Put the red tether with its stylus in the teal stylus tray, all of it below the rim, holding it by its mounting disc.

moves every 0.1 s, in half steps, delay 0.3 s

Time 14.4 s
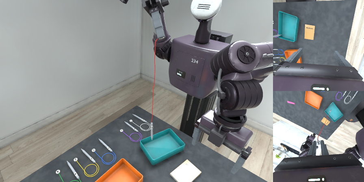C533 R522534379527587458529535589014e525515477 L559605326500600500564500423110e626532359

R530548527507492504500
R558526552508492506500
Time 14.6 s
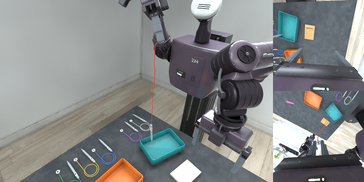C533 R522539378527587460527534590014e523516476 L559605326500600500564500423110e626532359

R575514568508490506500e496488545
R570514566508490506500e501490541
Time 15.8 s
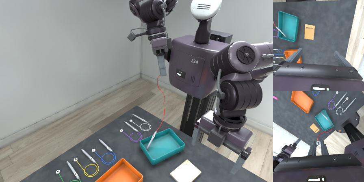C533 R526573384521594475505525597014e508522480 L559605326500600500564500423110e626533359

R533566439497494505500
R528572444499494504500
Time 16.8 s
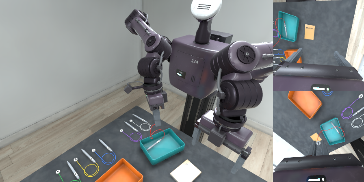C533 R519614366516596477493525597014e502538460 L558605326500600500564500423110e626532359

R479578500502498506500e496530472
R508574477499498504500e509536456
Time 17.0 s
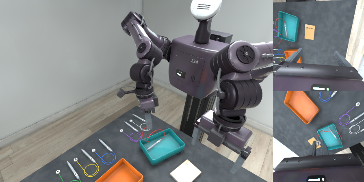C533 R514620369515596477491524597014e500539461 L559605326500600500564500423110e626532359

R535568463499498504500
R555560468501498504500
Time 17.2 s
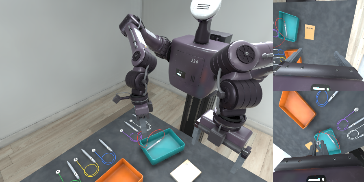C533 R510630369513597479490523597014e497544460 L559605326500600500564500423110e626532359

R569554485501498504500
R572550513503498503500
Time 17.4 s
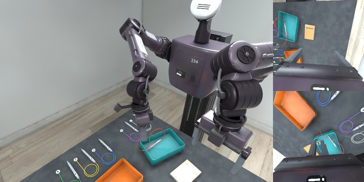C533 R514638365512597479489523597014e499548454 L559605326500600500564500423110e626533359

R571548539505496503500
R562544558507496504500
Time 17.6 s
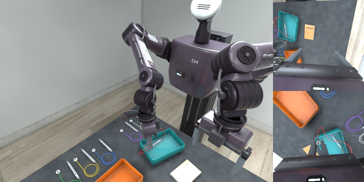C533 R521645363511597480487521597014e502551449 L559605325500600500564500423110e626533359

R553540564509498504500
R541534557509498502500e505504495
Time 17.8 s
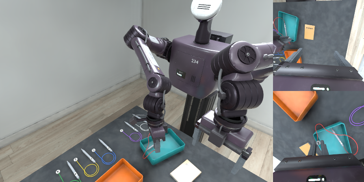C533 R529650366510598482486519597014e503553448 L559605326500600500564500423110e626532359

R529526544507498502500e505502495
R515512525
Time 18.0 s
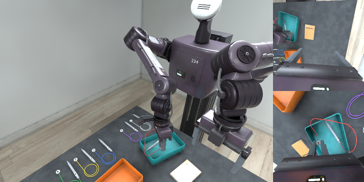C533 R535655373508599485485516598014e503554447 L559605326500600500564500423110e626532359

hold
hold
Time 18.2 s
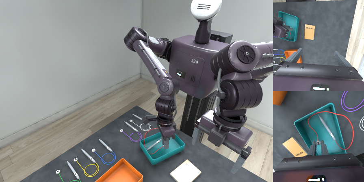C533 R538658378508599488484513598014e503554447 L559605326500600500564500423110e626532359

hold
R499476504
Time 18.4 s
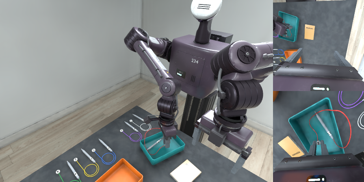C533 R539659379507599488484513598014e503554447 L559605326500600500564500423110e626532359

R502452506498498499500
R502430508497498497500
R503416510
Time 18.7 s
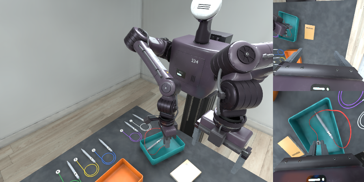C533 R539658379507599489484512598014e503553447 L559605326500600500564500423110e626532359

R503406510499498498500
R505398509498498499500e508450535
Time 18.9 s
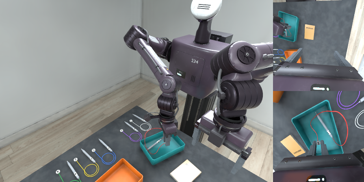C533 R539652379508599487483514598014e502549450 L559605326500600500564500423110e626532359

R505394509498498499500e512448536
R506396513499498498500e514454536
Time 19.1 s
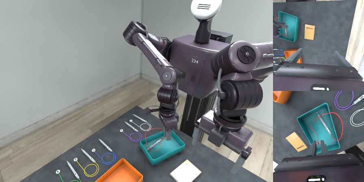C533 R539642380509599487483515597014e502544454 L559605326500600500564500423110e626532359

R505398511499498498500
R503396512498498499500
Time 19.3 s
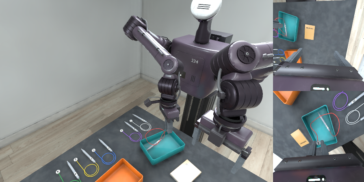C533 R540630381510598486482516597014e503538459 L559605326500600500564500423110e626532359

R505396511498498499500
R508396508498498499500
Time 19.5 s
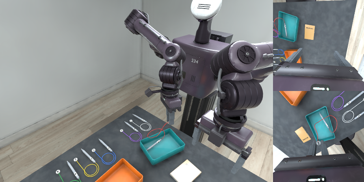C533 R540622382510598485482516597014e504536461 L559605326500600500564500423110e626532359

R510396506496498499500
R511398503
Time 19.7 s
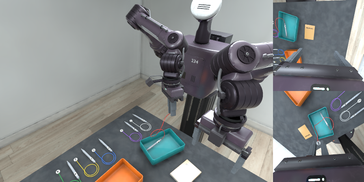C533 R541607383511598484481518597014e506529467 L559605326500600500564500423110e626532359

R514408498496500499500e547466512
R516422491
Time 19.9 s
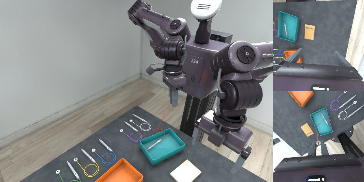C533 R542596383512598483480519596014e510525470 L559605326500600500564500423110e626532359

R519438484496500499500
R518456476
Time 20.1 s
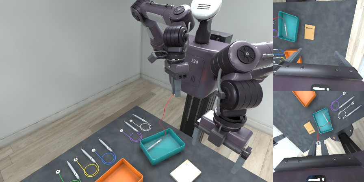C533 R543585383512598482480520596014e515521472 L559605326500600500564500423110e626532359

R517476472498498501500
R517490470
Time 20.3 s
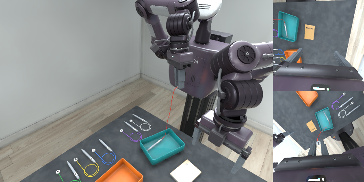C533 R545577382512597481480522596014e520519471 L559605326500600500564500423110e626532359

R516500475
R510504485
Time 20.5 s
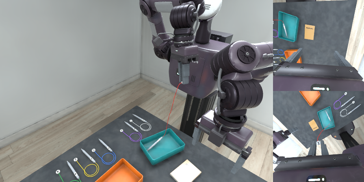C533 R546573379512597480480522595014e522519470 L559605326500600500564500423110e626532359

R505504495
hold
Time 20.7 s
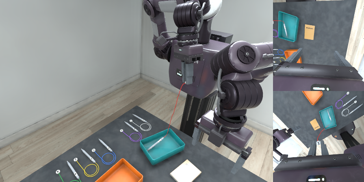C533 R549572375512597480479522595014e527519466 L559605326500600500564500423110e626532359

hold
hold
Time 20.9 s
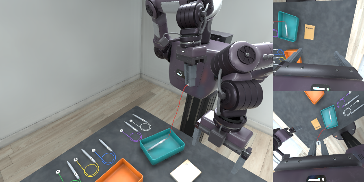C533 R550573373512597480479522595014e528520465 L559605326500600500564500423110e626532359

hold
R501498504501500502500
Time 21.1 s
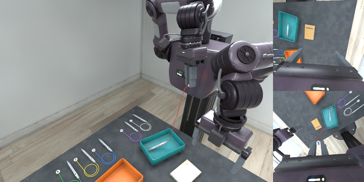C533 R550573373512597480479523595014e528520465 L559605326500600500564500423110e626532359

hold
hold
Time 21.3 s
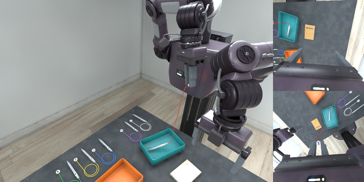C533 R550573373512597480479523595014e528520465 L559605326500600500564500423110e626532359

hold
hold
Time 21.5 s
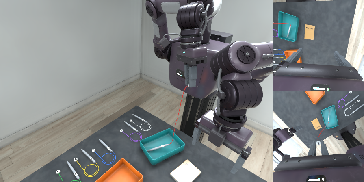C533 R550573373512597480479522595014e528519465 L559605326500600500564500423110e626532359

hold
hold
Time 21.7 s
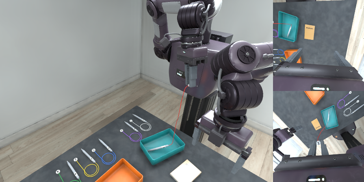C533 R550573373511597480479522595014e528519465 L559605326500600500564500423110e626532359

hold
hold
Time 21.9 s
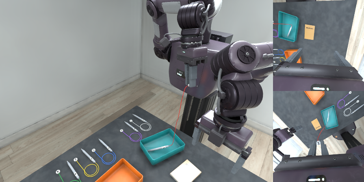C533 R550573373511597480479522595014e528519465 L559605326500600500564500423110e626532359

hold
hold
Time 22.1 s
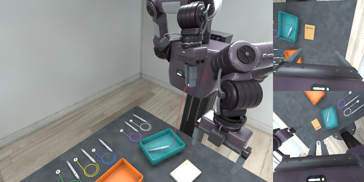C533 R550573373511597480479522595014e528519465 L559605326500600500564500423110e626532359

hold
hold
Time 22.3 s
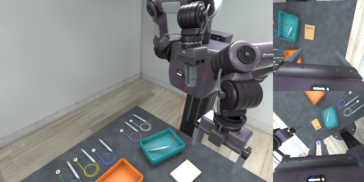C533 R550573373511597480479522595014e528519465 L559605326500600500564500423110e626532359

hold
hold
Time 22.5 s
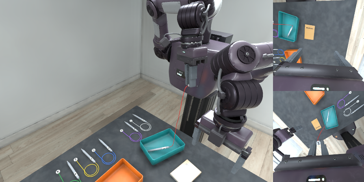C533 R550573373511597480479522595014e528519465 L559605326500600500564500423110e626532359

hold
hold
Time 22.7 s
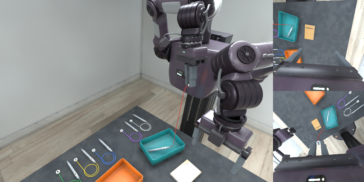C533 R550573373511597480479522595014e528519465 L559605326500600500564500423110e626532359

hold
hold
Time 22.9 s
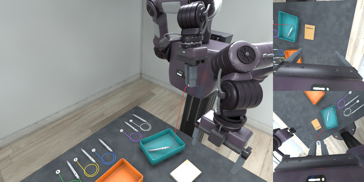C533 R550573373511597480479522595014e528519465 L559605326500600500564500423110e626532359

R488512503
R474528505498498499500
R459538509
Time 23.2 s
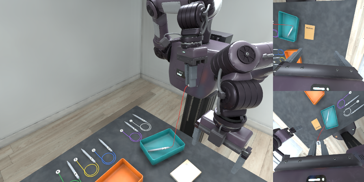C533 R550573373511597480479522595014e528519465 L559605326500600500564500423110e626532359

R448544514500498500500
R439550521
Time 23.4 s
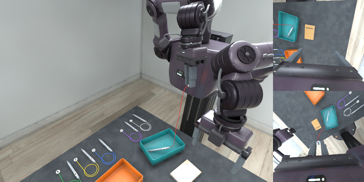C533 R548575373511597480479522595014e525520465 L559605326500600500564500423110e626532359

R435554526501498502500
R435560526501498502500
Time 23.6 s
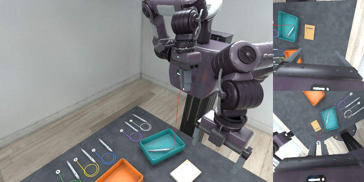C533 R543580374512597479478523595014e519522466 L559605326500600500564500423110e626532359

R439564521502498501500 L501498504
R447572512502498501500e468522498
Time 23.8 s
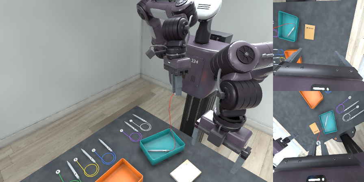C533 R536585376512597480478523595014e513524468 L559605326500600500564500423110e626532359

R455578502501498504500
R464582489
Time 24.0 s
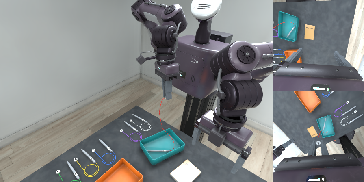C533 R529592378512597480477522595014e507527470 L559605326500600500564500423110e626532359

R471582477499498502500
R477582469
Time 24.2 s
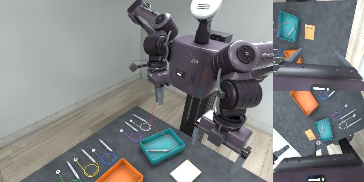C533 R523601379511598482476521595014e505529469 L559605326500600500564500423110e626532359

R483582467499498502500
R490582465497498503500
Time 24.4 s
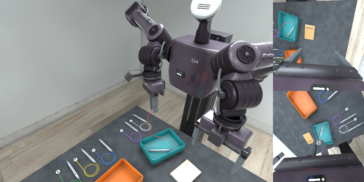C533 R520608377511598482475520595014e503531468 L559605326500600500564500423110e626532359

R501580466
R518580474499500502500
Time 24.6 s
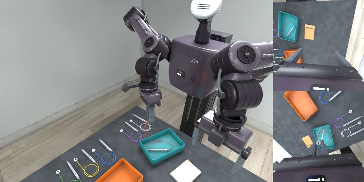C533 R517617374510598482474520594014e502536463 L559605326500600500564500423110e626532359

R535580484501498502500e515540456
R551572503501498502500
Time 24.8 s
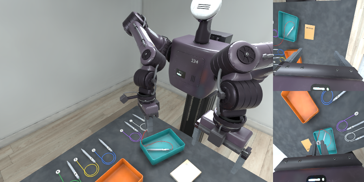C533 R516629368510598481473521594014e501543456 L559605326500600500564500423110e626532359

R558562521503498503500
R557550540505498503500
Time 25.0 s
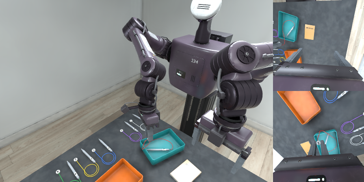C533 R519638366509598482473520594014e503548451 L559605326500600500564500423110e626532359

R549540551507498502500
R542532555507498502500
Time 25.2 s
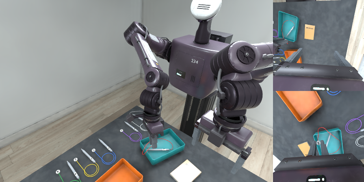C533 R523644366508598482472520594014e503549450 L559605326500600500564500423110e626533359

R536528554509498502500
R529522546509498502500
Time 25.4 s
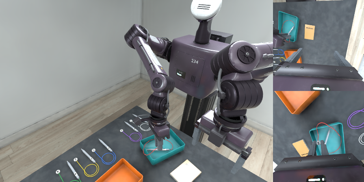C533 R531652371507599485471517594014e503552448 L559605326500600500564500423110e626532359

R523516537e507500494
R512508522502500501500e505496496
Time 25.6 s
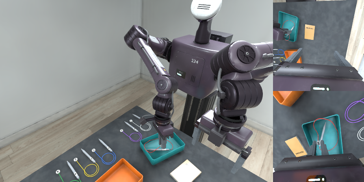C533 R535655377506599487470514594014e503552448 L559605326500600500564500423110e626532359

R503500510e503500497
hold
